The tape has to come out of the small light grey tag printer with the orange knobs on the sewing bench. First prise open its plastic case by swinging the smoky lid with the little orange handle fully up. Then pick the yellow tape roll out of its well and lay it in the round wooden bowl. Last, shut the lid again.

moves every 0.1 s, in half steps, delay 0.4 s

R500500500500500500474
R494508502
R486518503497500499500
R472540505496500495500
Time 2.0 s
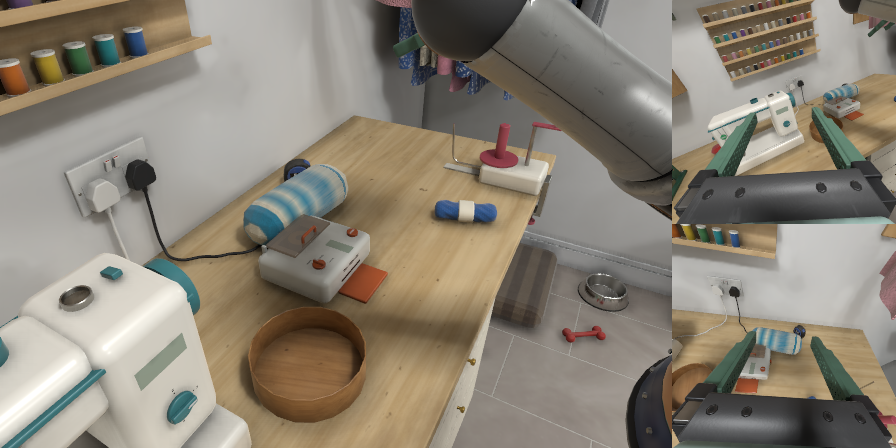C535 R524546425428550549554495584080e521518341 L511557266435507576576518563080e577607184

R455564509495500491500
R442584509492500490500
R434598505490500489500
R434606499490500489500
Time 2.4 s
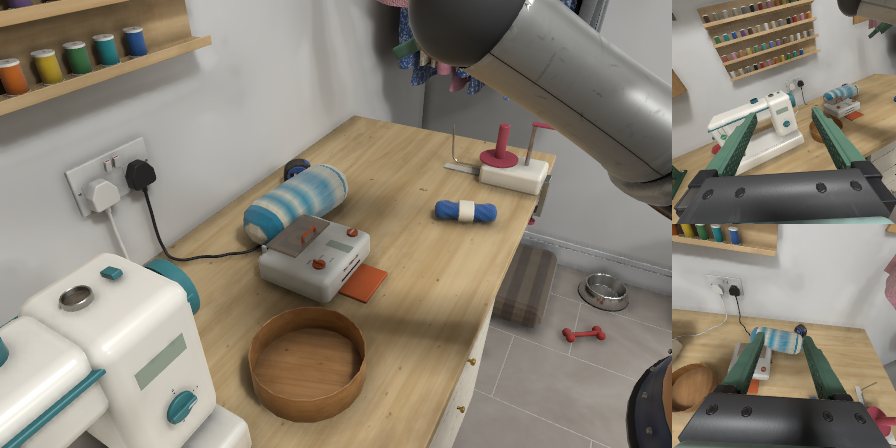C535 R523548425428550548554495584056e521519340 L511557266435507576576518563080e577607184

R437612494490500489500
R441612488490500489500
R445614481490500489500e488554470
R451614474492500488500e492552471
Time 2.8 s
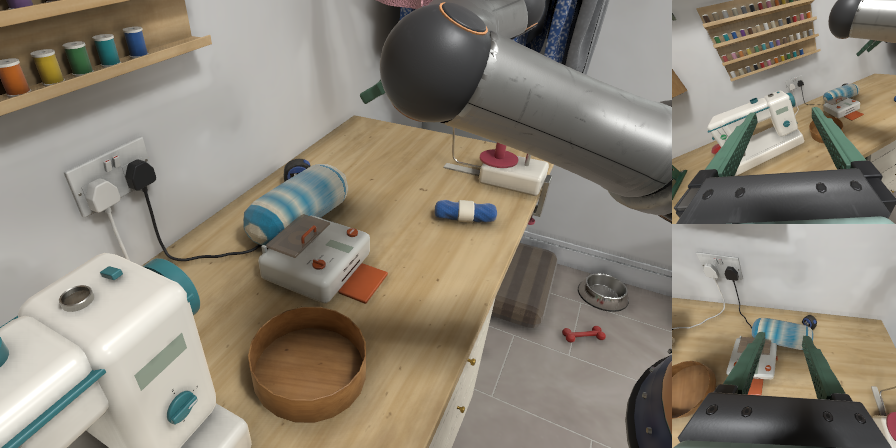C535 R509568427433559545553496585054e515530338 L511557266435507576576518563080e577607184

R455616467492500488500
R462610464490500489500
R469598466490500491500
R478574474493500492500
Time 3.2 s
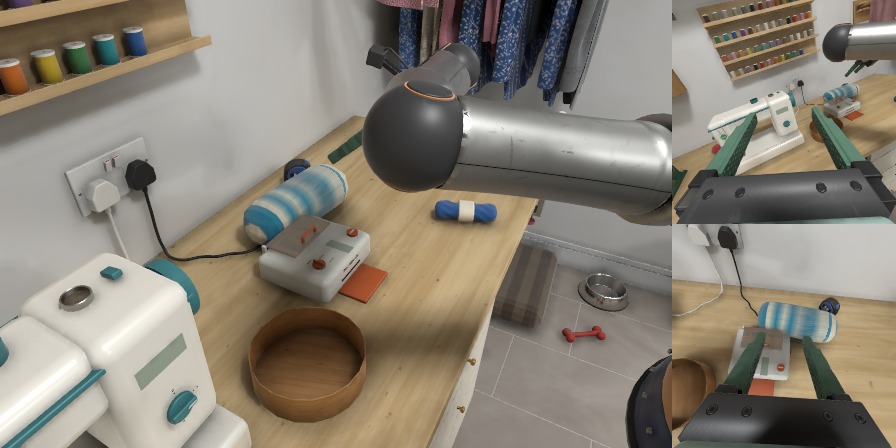C535 R496592424438568540553498585054e512543333 L511557266435507576576518563080e577607184

R487550481496500493500e501516491
R494526489
hold
R499502498
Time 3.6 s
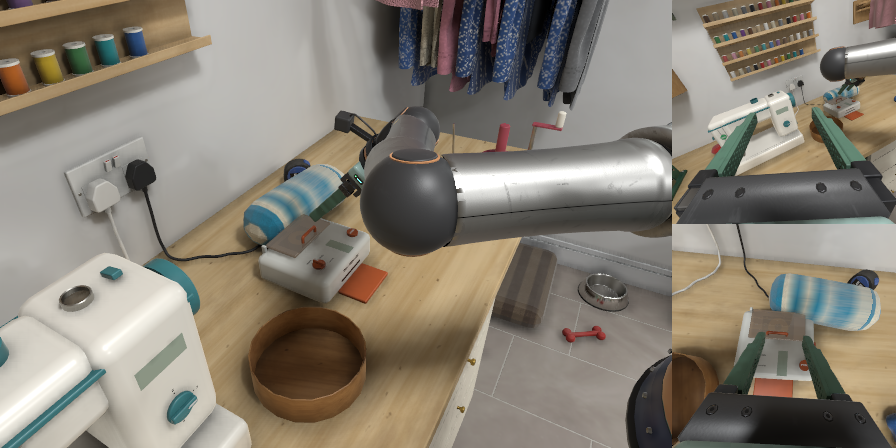C535 R488615417444575535552500585054e511555327 L511557266435507576576518563080e577607184

hold
hold
R495504504
R486512509
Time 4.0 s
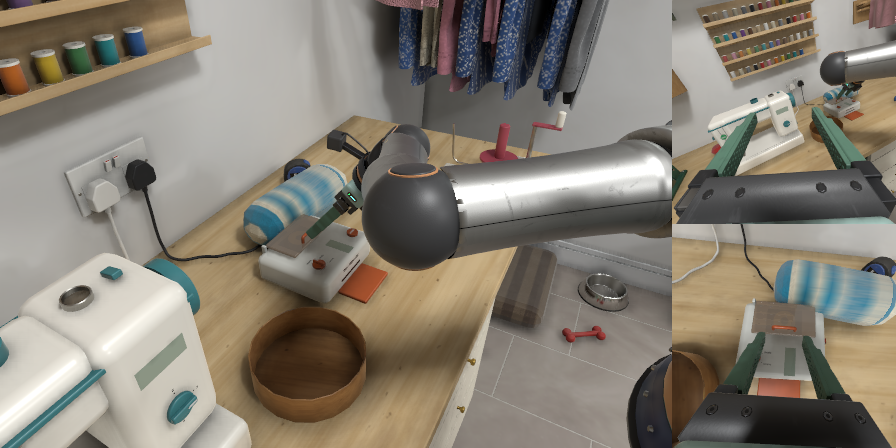C535 R487620415445577534552500585054e511557326 L511557266435507576576518563080e578607184

R480522515
R475528519
R476528517
R480522511
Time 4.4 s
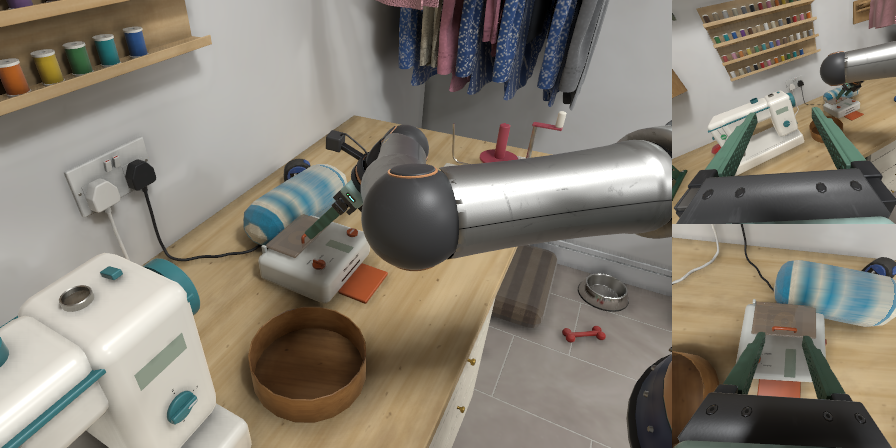C535 R486621415445577534552500585054e511557326 L511557266435507576576518563080e578607184

R490514508
hold
hold
R500500500500500500497
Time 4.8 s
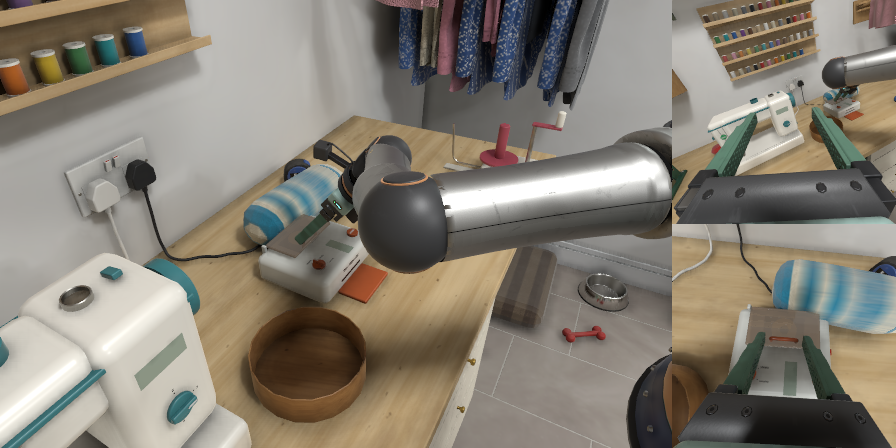C535 R481626419445577534552500585054e511561329 L511557266435507576576518563080e578607184

hold
R500500500500500500497
hold
R500500500500500500497
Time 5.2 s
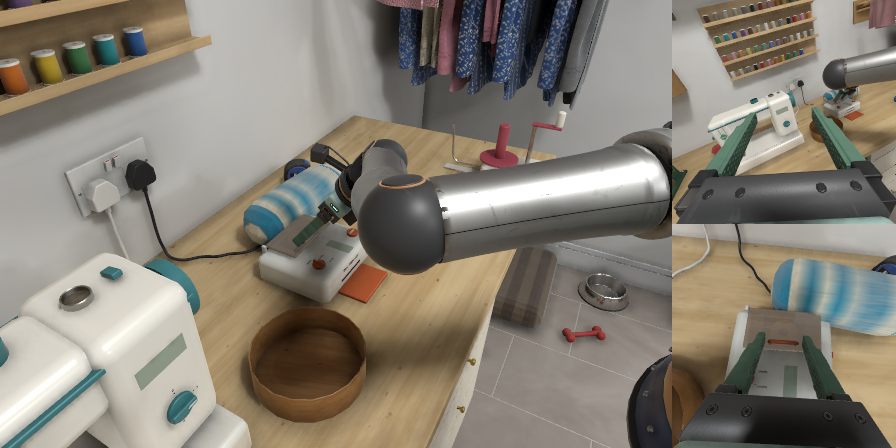C535 R480628420445577534552500585053e510563331 L511557266435507576576518563080e578607184

hold
R500500500500500500497
hold
hold
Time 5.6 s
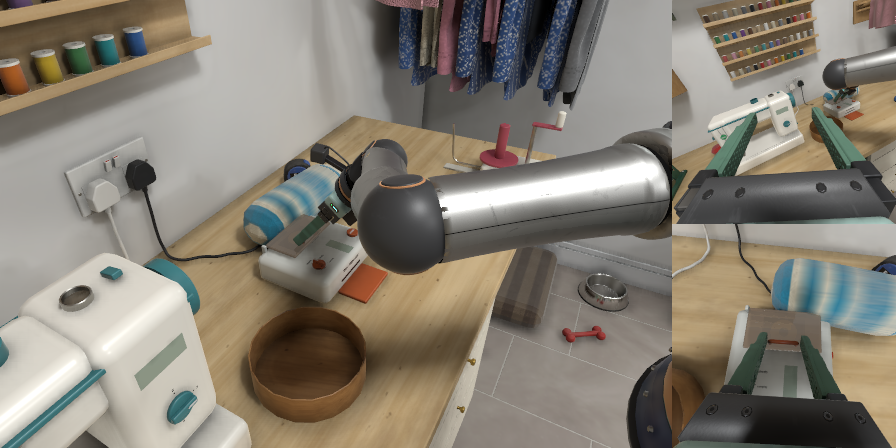C535 R480628419445577534552500585046e510563331 L511557266435507576576518563080e578607184

R498494501497500497500
R494484502492500490500
R489474504490498484500
R482470508487498481500
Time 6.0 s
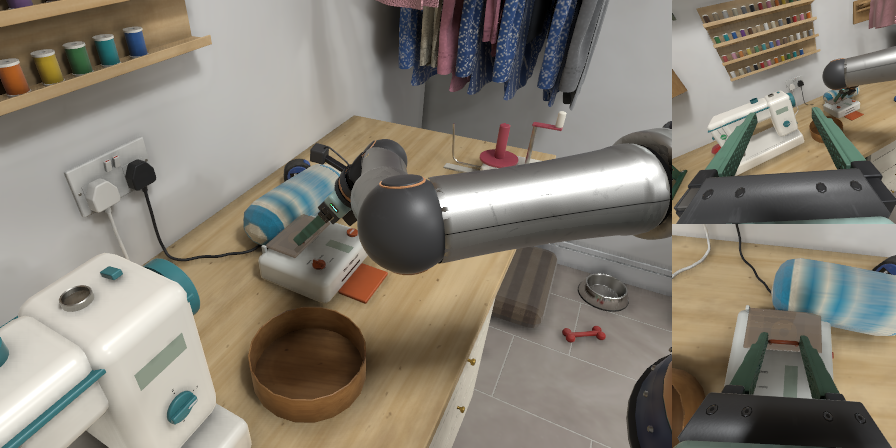C535 R480628419445577534552500585045e510563330 L511557266435507576576518563080e578607184

R478474510487500481500
R480480509490500484507
R485488505493498492500
R495494504497500497500
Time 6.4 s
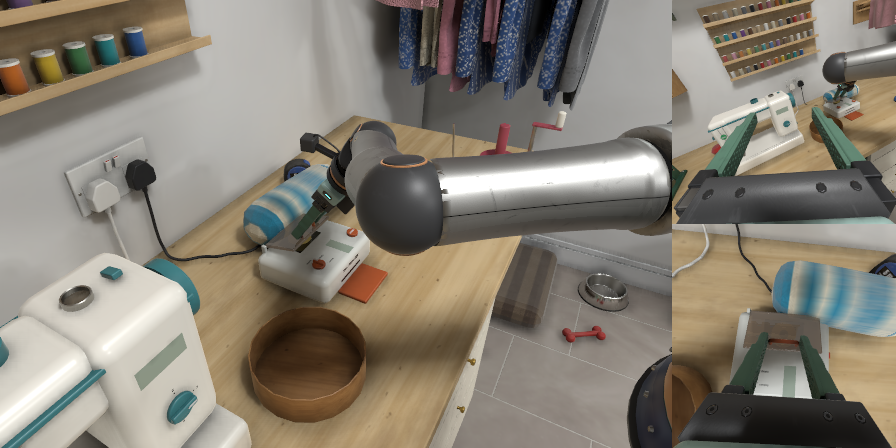C535 R479624420453583529552500585045e510559333 L511557266435507576576518563080e578607184

R505492496
R517486488501500502497
R535494480504500505500
R555514469504500507497e504492463
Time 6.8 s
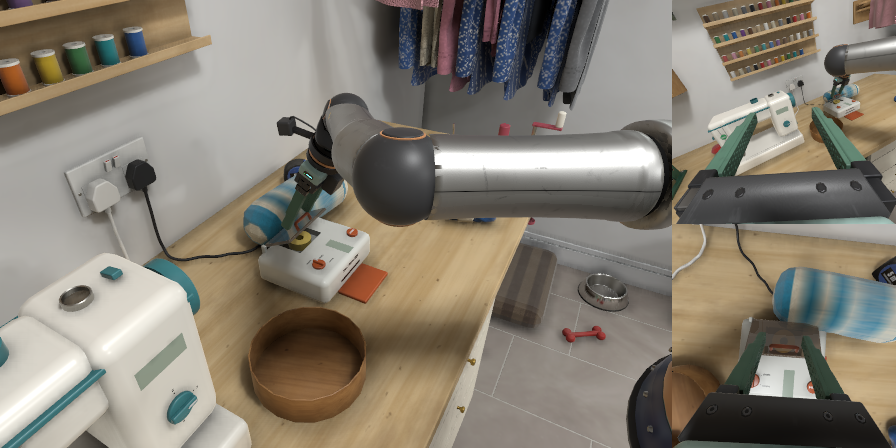C535 R476620422461589523552500585052e510555338 L511557266435507576576518563080e578607184

R547540471504500507500
R518562490
R490550508
R472508518
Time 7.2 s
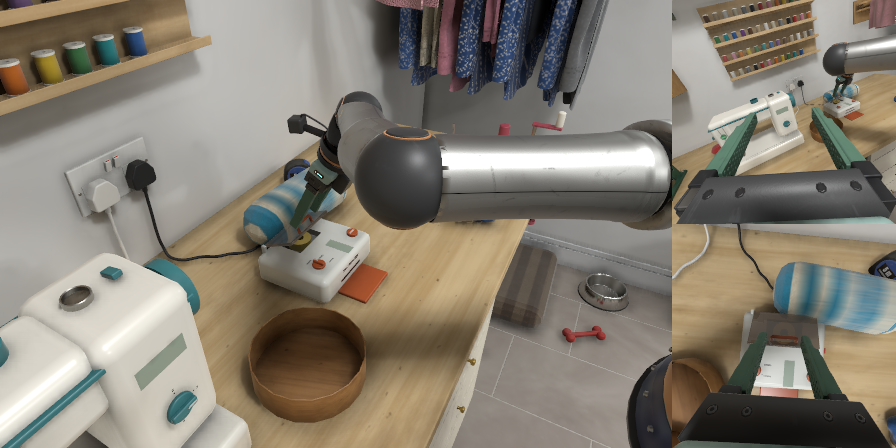C535 R481619419459588525552500585047e510553335 L511557266435507576576518563080e578607184

R465474520
R461464522500500500497
R456474526500500500500
R455484528
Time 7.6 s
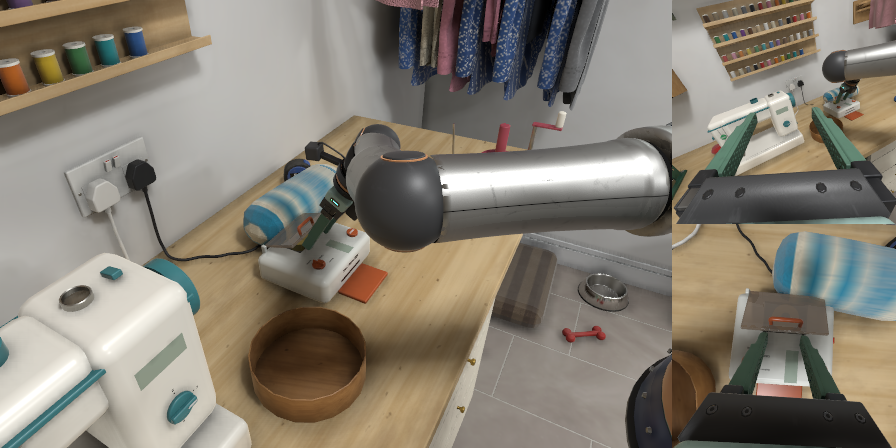C535 R483628417457586526552500585047e510557332 L511557266435507576576518563080e577607184

R460494524
R468502519
R480504511
hold
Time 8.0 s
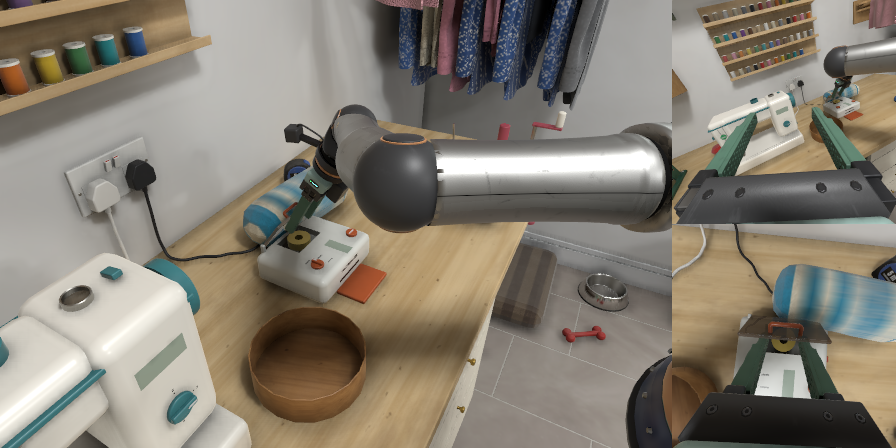C535 R475622422457587526552500585044e510555336 L511557266435507576576518563080e577607184

R496500501
hold
hold
R502504499
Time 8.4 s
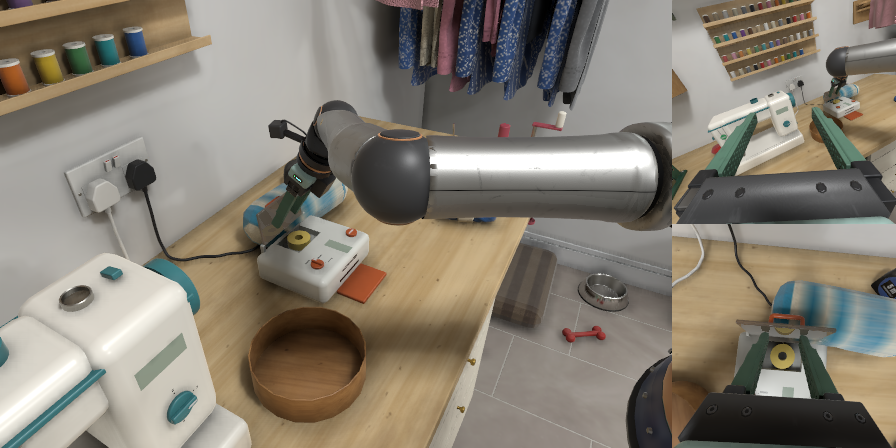C535 R470622425458587526552500585044e510556341 L511557266435507576576518563080e577607184

R511510494
R523520488
R532524483
R532526481
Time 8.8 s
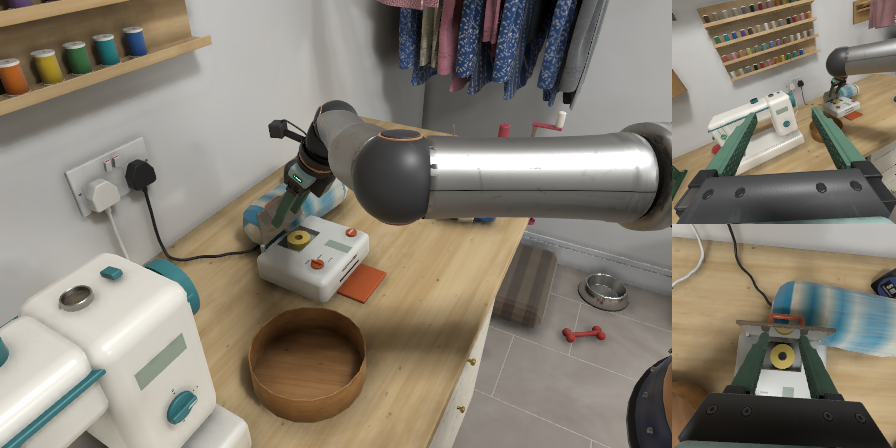C535 R470622425458587526552500585044e510556341 L511557266435507576576518563080e577607184

R525524485
R516520490
R507516496
R501514502
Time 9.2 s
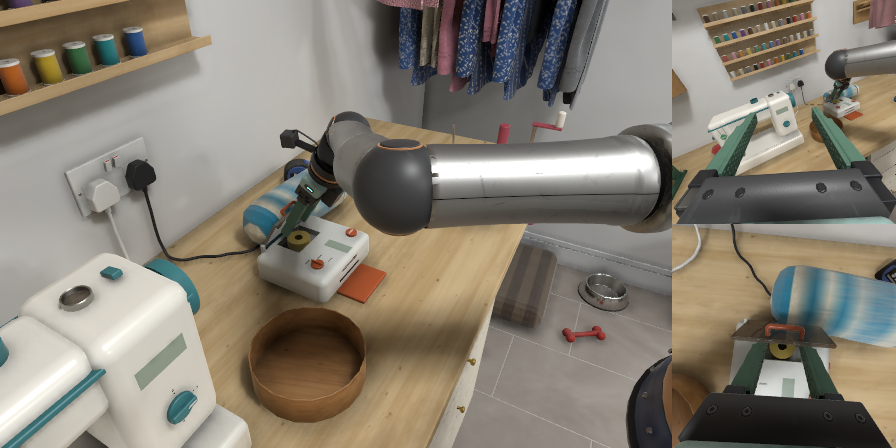C535 R475626423457586526552500585044e510558339 L511557266435507576576518563080e577607184

R495514504
R493514504
R491512505
R493510504
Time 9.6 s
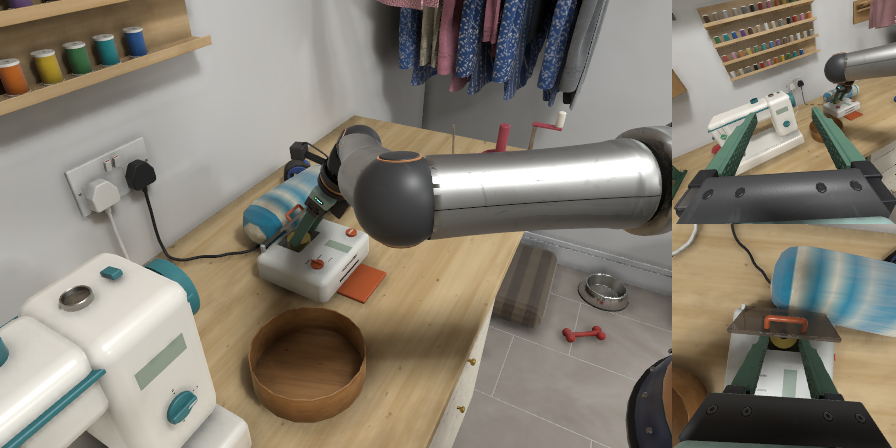C535 R478630421457586526552500585044e510560337 L511557266435507576576518563080e577607184

R497506503
hold
hold
R500502500500500500496
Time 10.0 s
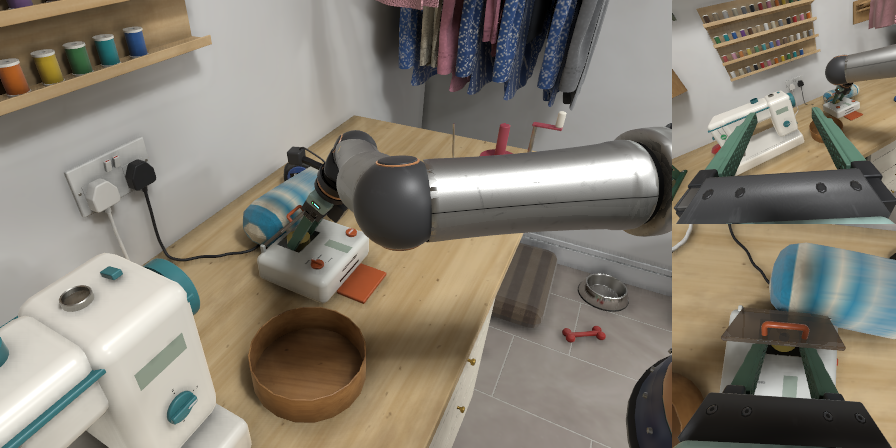C535 R476633422457586526552500585044e510562338 L511557266435507576576518563080e577607184

hold
R500500500500500500496
R500500500500500500505
hold
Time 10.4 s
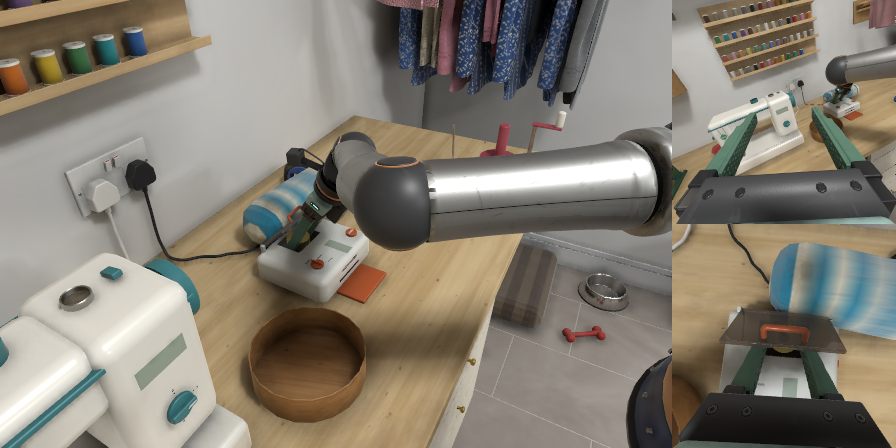C535 R476633422457586526552500585044e510562338 L511557266435507576576518563080e577607184

Re499478509
Re500448519
Re502432525
Re506434530
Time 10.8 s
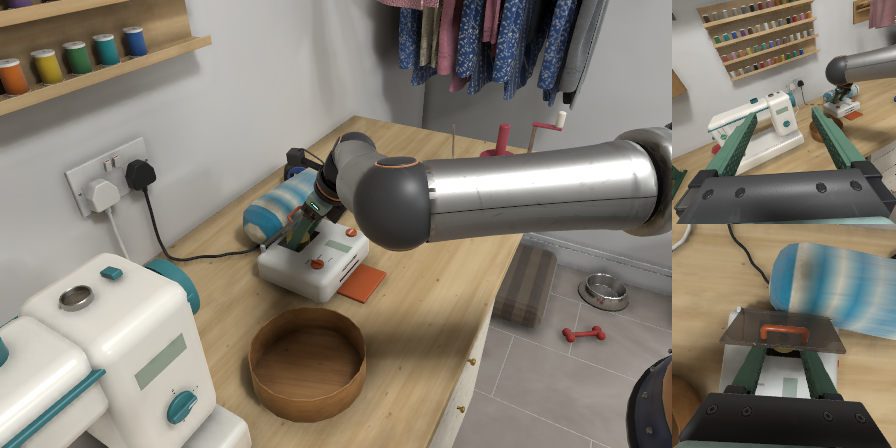C535 R476633422457586526552500585043e510562338 L511557266435507576576518563080e577607184

Re510436535
R499500498e513440538
Re516442541
R499492498e515454531
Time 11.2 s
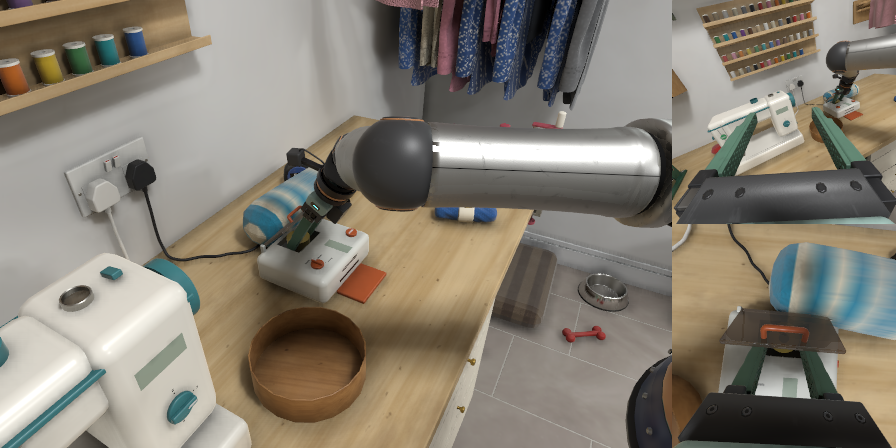C535 R476633422457586526552500585043e510553342 L511557266435507576576518563080e577607184

R499480498e510470511
R508468491e509468490
R519460481
R531458462
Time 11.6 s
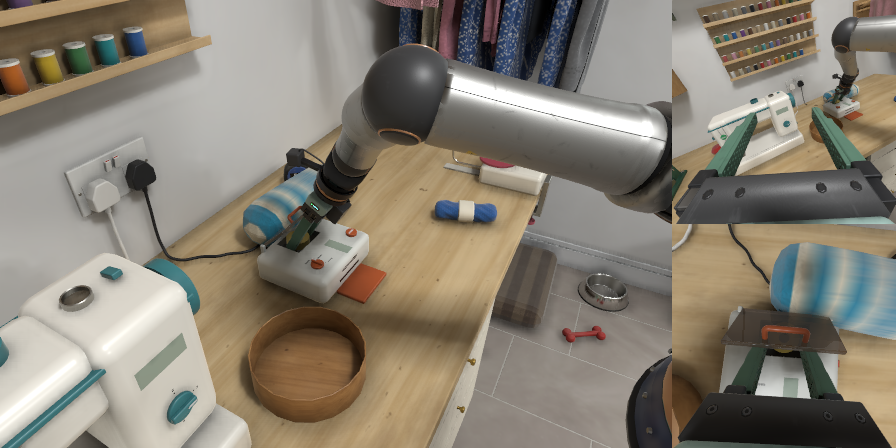C535 R476633422457586526552500585043e512540350 L511557266435507576576518563080e577607184

R541460442
R534472421499494498500
R514488404499488498500e516474429
R499500397499486498500e517482427
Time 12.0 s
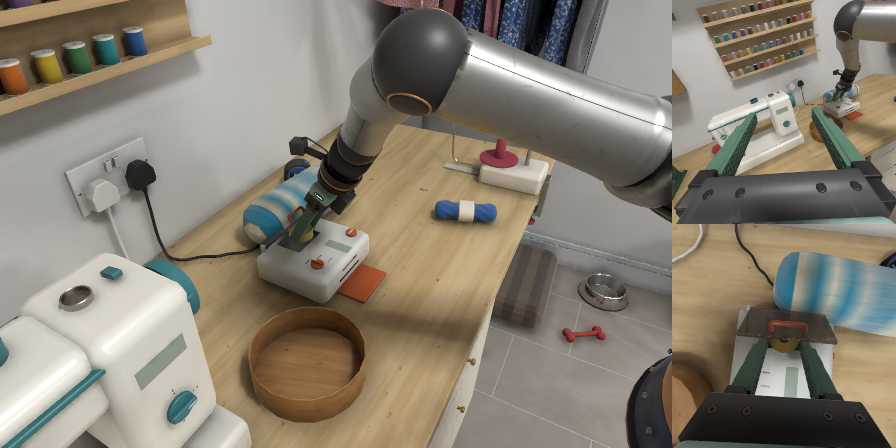C535 R479626419457586526552500585043e515532349 L511557266435507576576518563080e577607184

R494504396500486500500e519490424
R492504397500484500500e520494423
R492504395499484498500e526496426
R492504395497486499500e530498426
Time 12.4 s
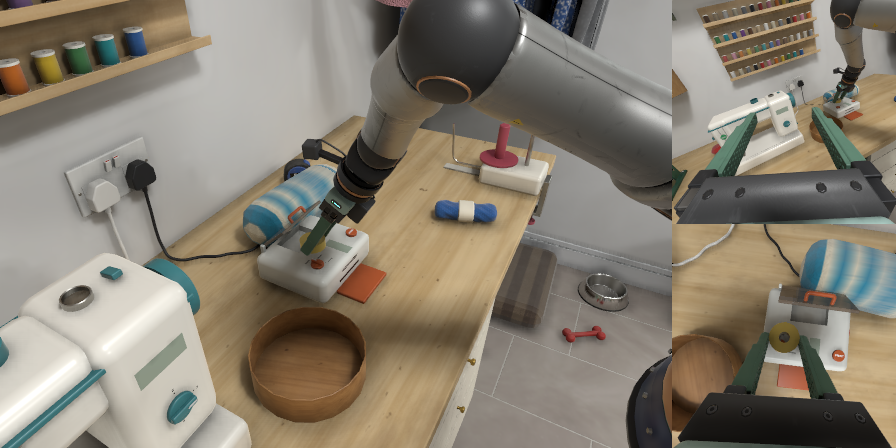C535 R484621401456586524547500588043e518524335 L511557266435507576576518563080e577607184

R493502399498488501500e535492435
R494508407500488500500e533492449
R494518415500488500500e526498459
R495524442500490500500e511502482
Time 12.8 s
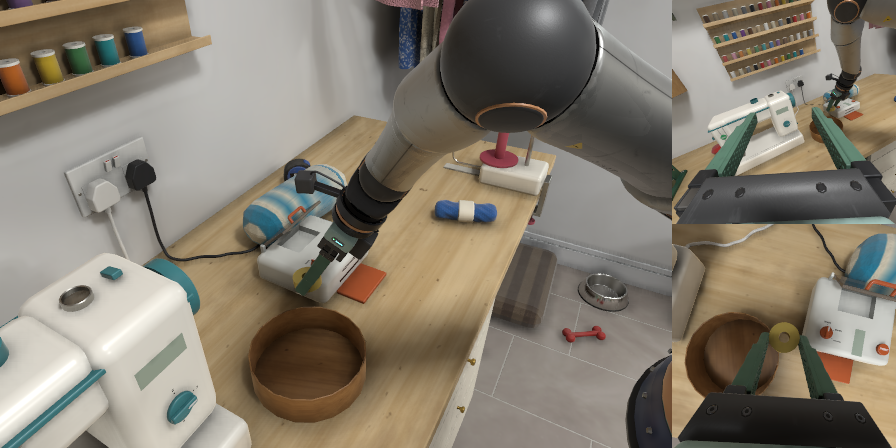C535 R482622378453586519537500593043e523523318 L511557266435507576576518563080e577607184

R497526473e496508499
R499522492e491512503
Re494508502
hold
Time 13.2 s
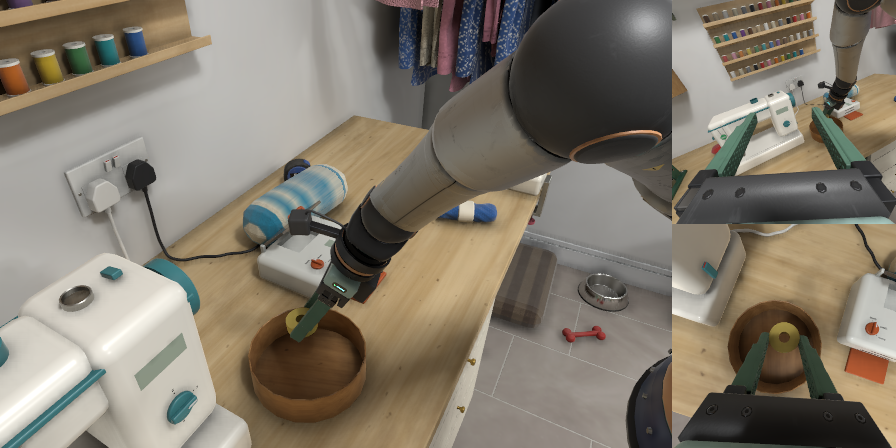C535 R481624359452586515529499596043e530522305 L511557266435507576576518563080e577607184

hold
R501502502
R501512502
R500524500
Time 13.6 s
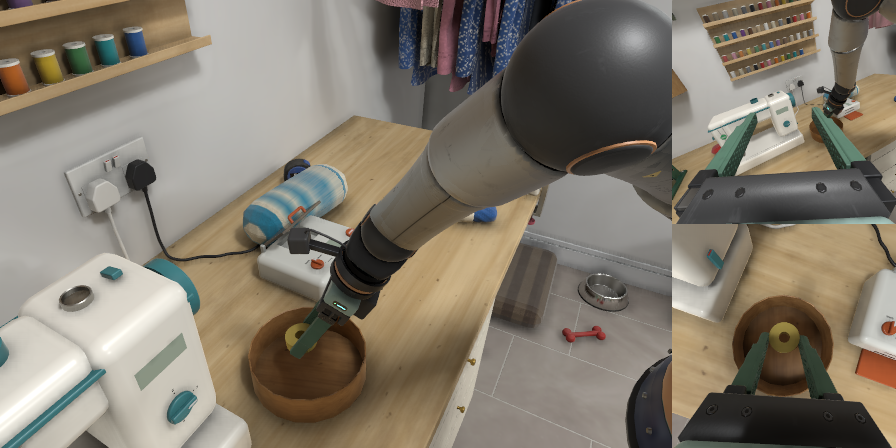C535 R480628357451586514528500596043e529524305 L511557266435507576576518563080e577607184

R500542500
R500556500
R500550500
R502536499
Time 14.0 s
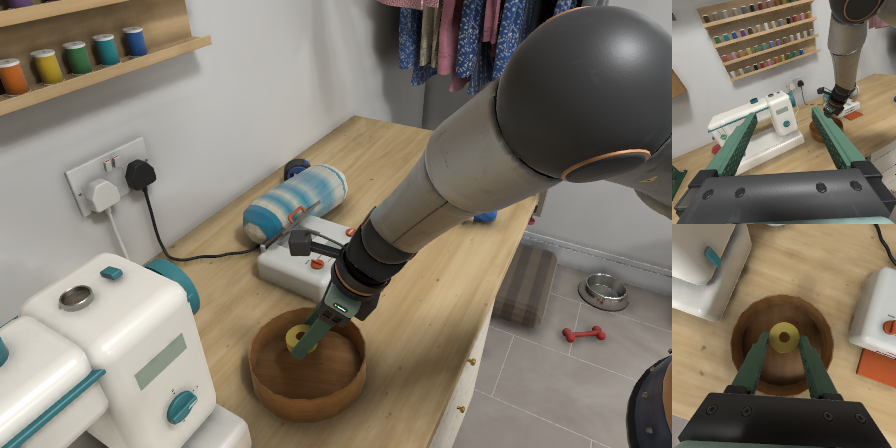C535 R480630358452586514528500596043e528525305 L511557266435507576576518563080e577607184

R500524500e491518503
R500518500500500500517e492512507
R501510502e496508501
hold
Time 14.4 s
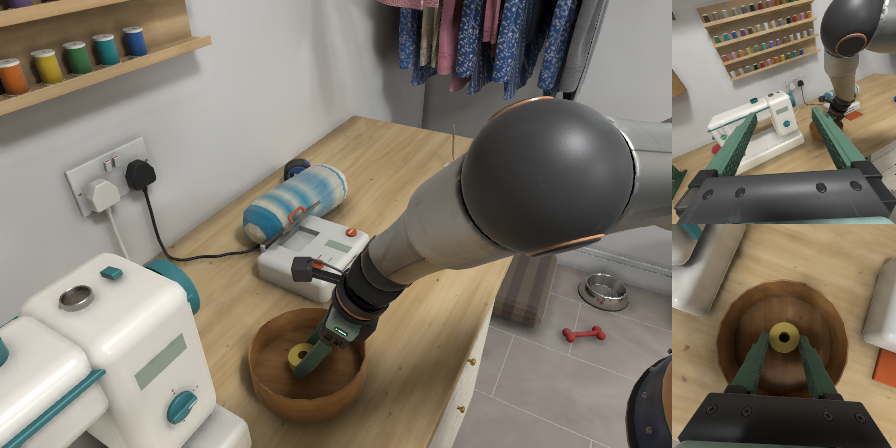C535 R480640357452586514528500596043e524535303 L511557266435507576576518563080e577607184

hold
hold
hold
R499486498
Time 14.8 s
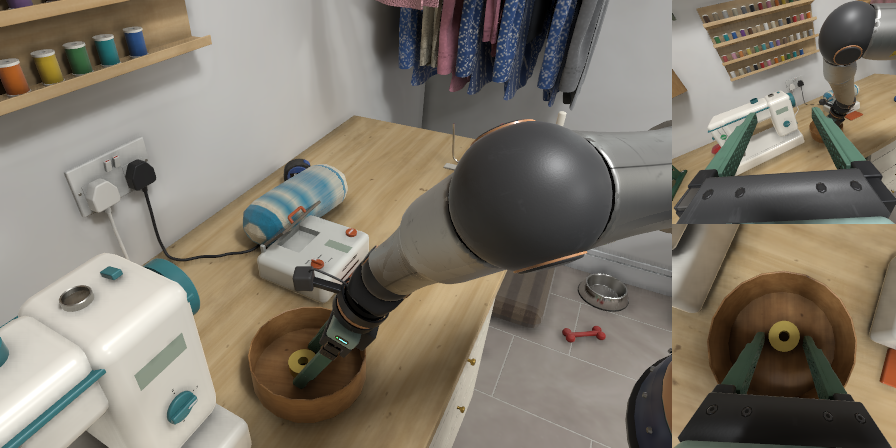C535 R480643358452586514528500596056e523539303 L511557266435507576576518563080e577607184

R499468498
R501440502e518438511
R499418511500502500500
R500422538500506500500
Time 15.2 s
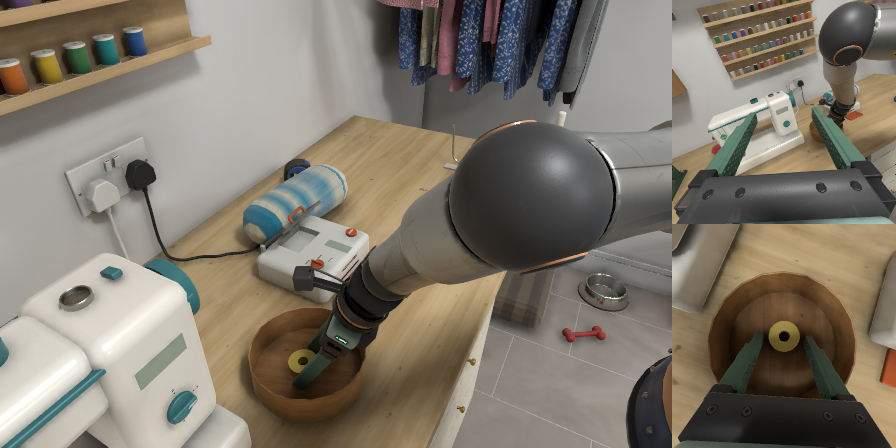C535 R480643358452586514528500596060e523539303 L511557266435507576576518563080e577607184

R500436570501510502500
R501454595501512502500e490462571
R501470603501514502500e482476578
R501476608501514504500e480486577
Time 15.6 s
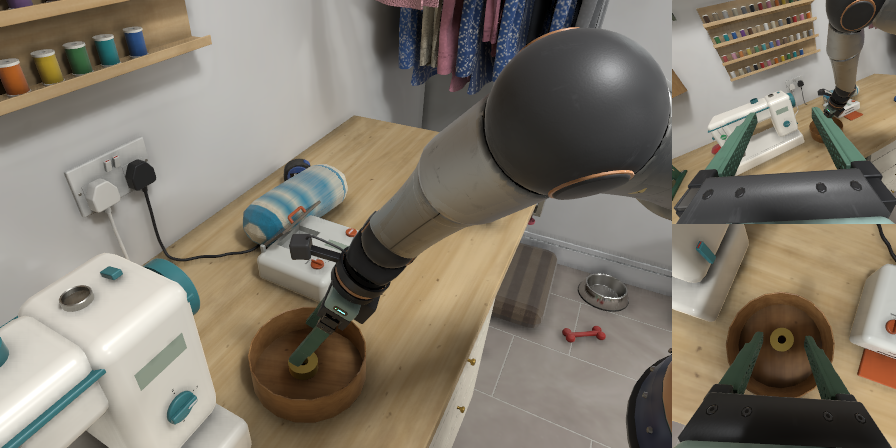C535 R480629359451586515529500596060e527527305 L511557266435507576576518563080e577607184

R501476608501514504500e481494576
R501478609501514504500e487494574
R501478608503514503500e491496573
R497476609503516503500e495498571
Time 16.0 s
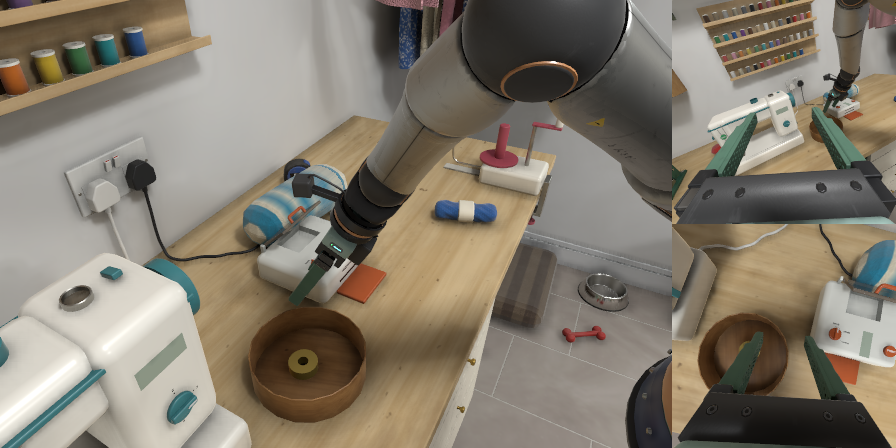C535 R481620380452585520538500593060e526518318 L511557266435507576576518563080e577607184

R490478607502514506500e494506570
R469488595502508506500e490518565
R454498581503504503500e486530558
R465520548e486532539
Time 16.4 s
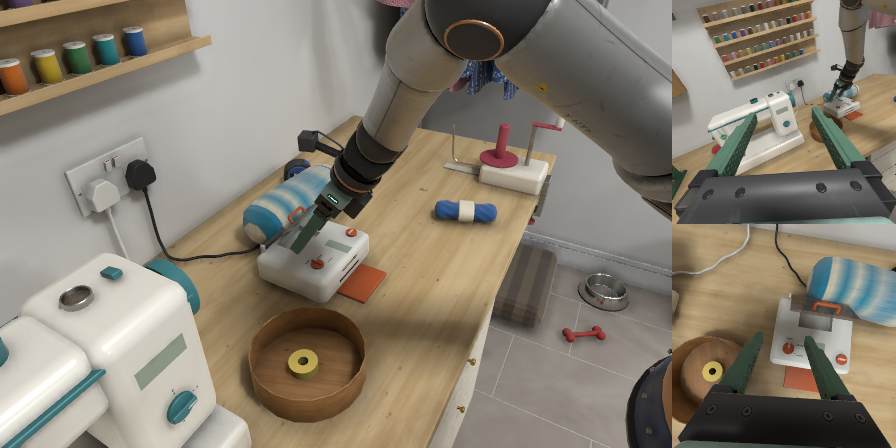C535 R482615403452584526547500588060e523517335 L511557266435507576576518563080e577607184

R492538513
R514544491
R526544485
R523538486
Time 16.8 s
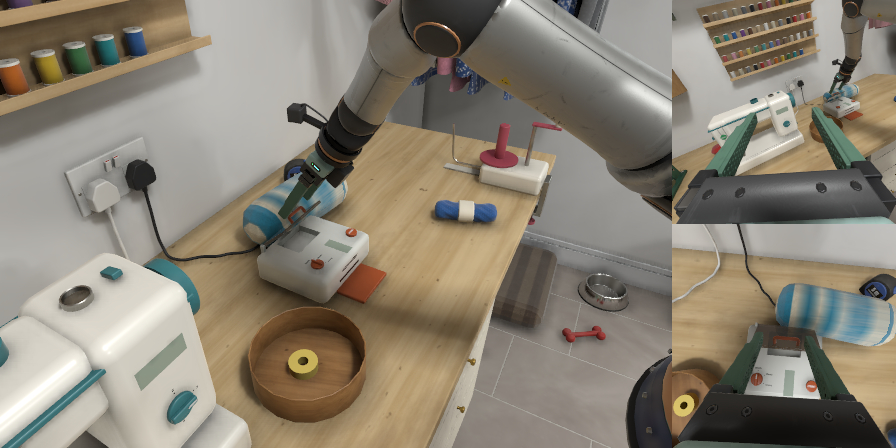C535 R475613423452582530552500585060e521520349 L511557266435507576576518563080e577607184

R514532491
R509528495e493516504
R506522498e496512506
R504512499e497508503
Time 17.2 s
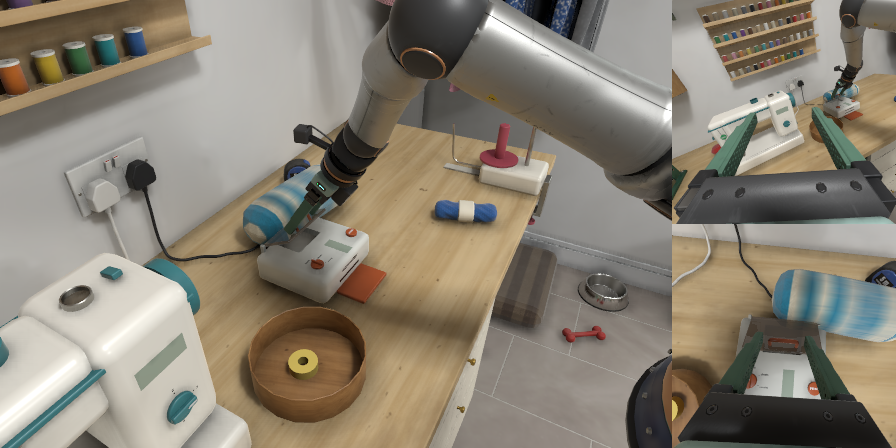C535 R478623421452582530552500585060e518525352 L511557266435507576576518563080e577607184

Re498504501
hold
hold
R505494496500500500520
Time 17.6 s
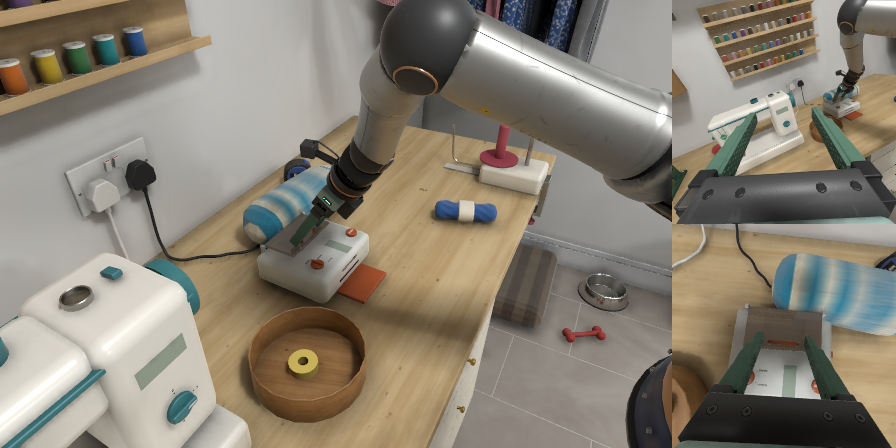C535 R480628420451582530552500586060e517529352 L511557266435507576576518563080e577607184

R510484492
R515464489
R523450486e522452484
R526442485e528446482
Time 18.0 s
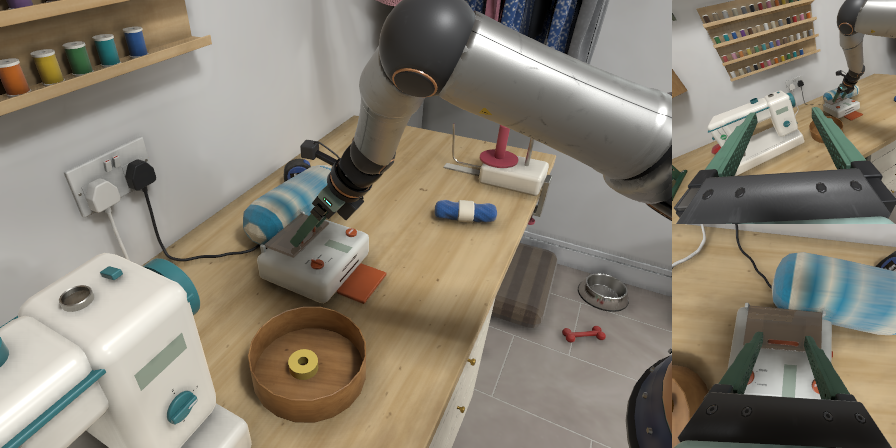C535 R480628420451582530552500585060e516529352 L511557266435507576576518563080e577607184

R526444485e528452478
R519460487e521466482
R512476492
R505490496
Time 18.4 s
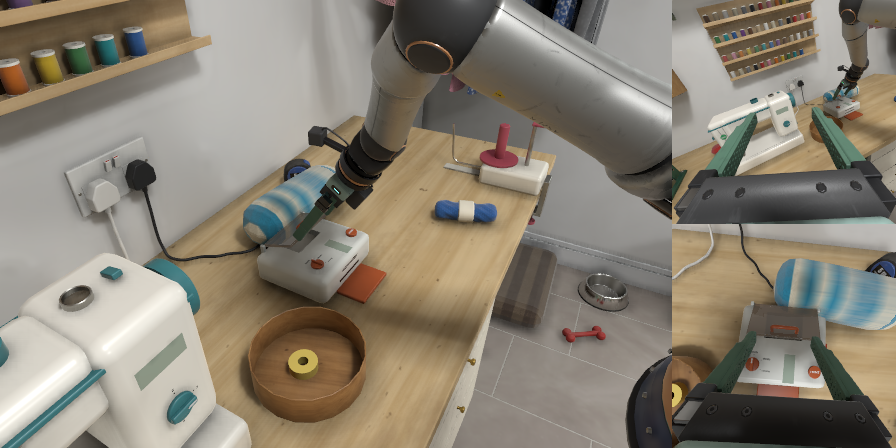C535 R484619418451582530552500585080e519523349 L511557266435507576576518563080e577607184

R502496499
hold
hold
R487506506500500500496
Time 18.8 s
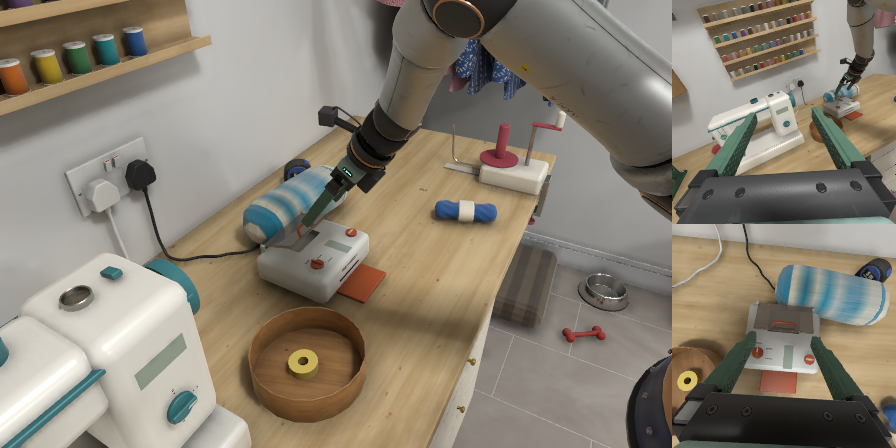C535 R488612415451582530552500585080e524515345 L511557266435507576576518563080e577607184

R474512515
R458524525500500500496
R451534529
R467544522500500500496e481538530
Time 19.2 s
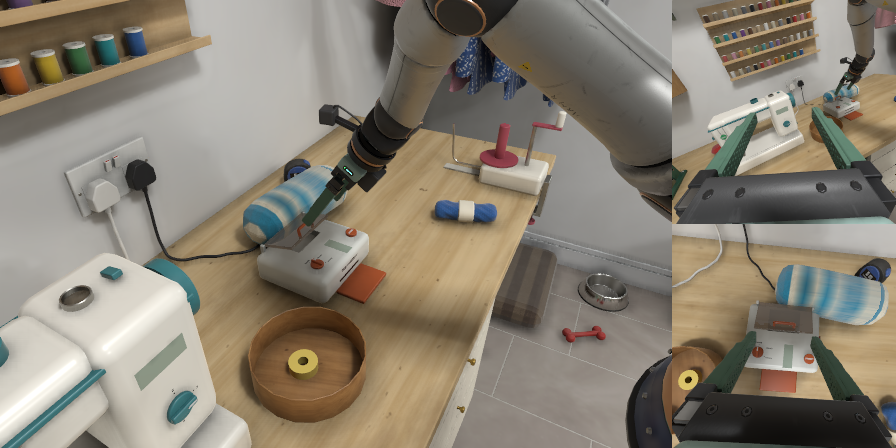C535 R488611415451582530552500585078e524515345 L511557266435507576576518563080e577607184

R490550508e484534520
R504542499501500502496e486528509
R507532496
R507524496500500500496
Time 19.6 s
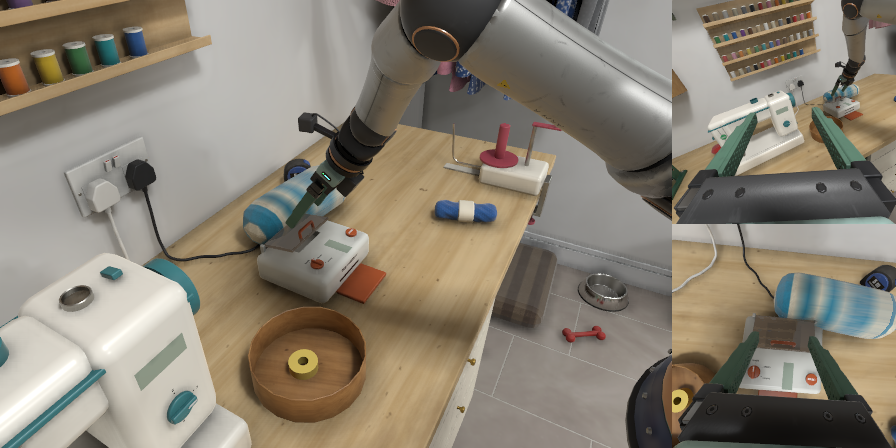C535 R479617421451582530552500585068e520521349 L511557266435507576576518563080e577607184

R505520496
R504512499
R502504499
hold
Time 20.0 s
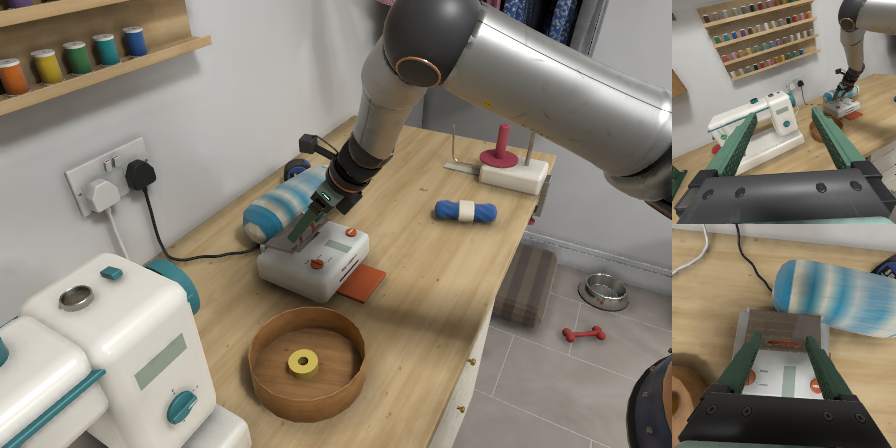C535 R479626420451582530552500586060e517527352 L511557266435507576576518563080e577607184

hold
hold
hold
hold
